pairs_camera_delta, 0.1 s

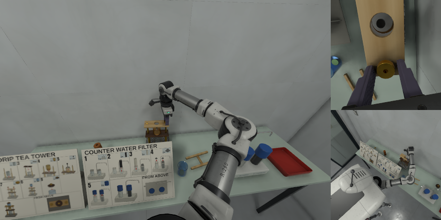R 6 70 699, 0 83 56, -21 -55 81, 35. Base. Camera 703, 0 -82 -57

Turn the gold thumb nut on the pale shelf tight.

rotation rx=+0.0 ry=-22.2 rz=-15.4 | base forward=+0 left=+0 turn_left=+0.0
